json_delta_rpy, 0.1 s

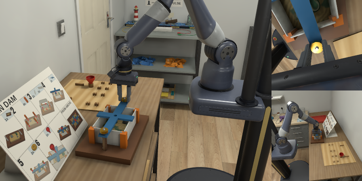R 450 210 953, -1 1 -100, 100 -6 -1, 27. Base. Camera 161 1254 1492, 20 -89 -42, -97 -22 1

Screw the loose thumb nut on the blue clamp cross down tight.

{"arm": {"rotation": {"roll": 0.0, "pitch": 0.0, "yaw": -0.3}, "grip": 0.38}}
